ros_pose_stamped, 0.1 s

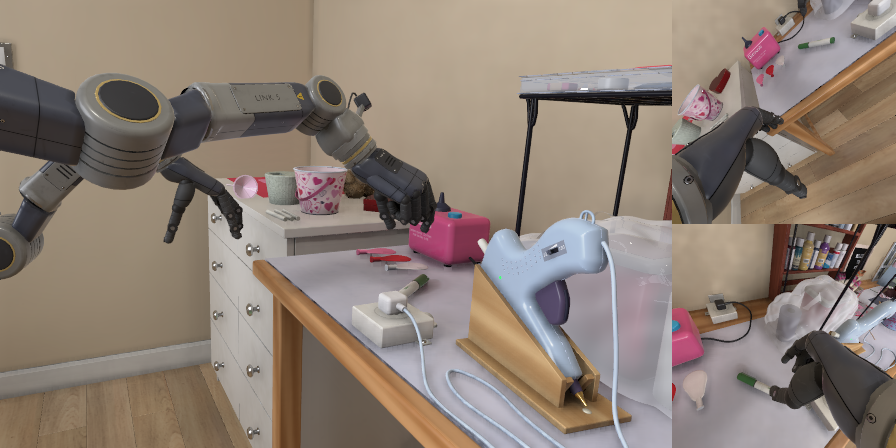R 801 -104 129, 34 25 -90, 62 -78 2, 25, tips 15 19 125, 15 75 126, 6 44 74, -10 40 66, -21 39 60. L 519 110 83, 0 0 -100, -100 0 0, 96, tips 15 12 123, 21 -106 124, 4 -106 125, -13 -107 122, -28 -104 102. Camera 346 -777 298, 43 88 -21, 90 -43 3
right_pose: {position: {x: 0.8009, y: -0.1039, z: 0.1286}, orientation: {x: -0.920, y: -0.324, z: -0.209, w: 0.064}}
right_gripper: {position: 0.0254}
right_thumb: {thumb_x: 0.0148, thumb_y: 0.0187, thumb_z: 0.1246}
right_index: {index_x: 0.0153, index_y: 0.0746, index_z: 0.1255}
right_middle: {middle_x: 0.0060, middle_y: 0.0437, middle_z: 0.0743}
right_ring: {ring_x: -0.0101, ring_y: 0.0403, ring_z: 0.0665}
right_little: {little_x: -0.0213, little_y: 0.0390, little_z: 0.0598}
left_pose: {position: {x: 0.5191, y: 0.1103, z: 0.0826}, orientation: {x: 0.707, y: -0.707, z: -0.001, w: 0.000}}
left_gripper: {position: 0.0960}
left_thumb: {thumb_x: 0.0150, thumb_y: 0.0120, thumb_z: 0.1231}
left_index: {index_x: 0.0211, index_y: -0.1057, index_z: 0.1242}
left_middle: {middle_x: 0.0040, middle_y: -0.1062, middle_z: 0.1253}
left_ring: {ring_x: -0.0126, ring_y: -0.1069, ring_z: 0.1215}
left_little: {little_x: -0.0282, little_y: -0.1044, little_z: 0.1022}

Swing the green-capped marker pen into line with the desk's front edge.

right_pose: {position: {x: 0.8006, y: -0.1041, z: 0.1087}, orientation: {x: -0.920, y: -0.324, z: -0.209, w: 0.064}}
right_thumb: {thumb_x: 0.0147, thumb_y: 0.0187, thumb_z: 0.1246}
right_index: {index_x: 0.0156, index_y: 0.0746, index_z: 0.1253}
right_middle: {middle_x: 0.0060, middle_y: 0.0438, middle_z: 0.0744}
right_ring: {ring_x: -0.0101, ring_y: 0.0403, ring_z: 0.0666}
right_little: {little_x: -0.0205, little_y: 0.0390, little_z: 0.0599}
left_pose: {position: {x: 0.5191, y: 0.1101, z: 0.0630}, orientation: {x: 0.707, y: -0.707, z: -0.001, w: 0.000}}
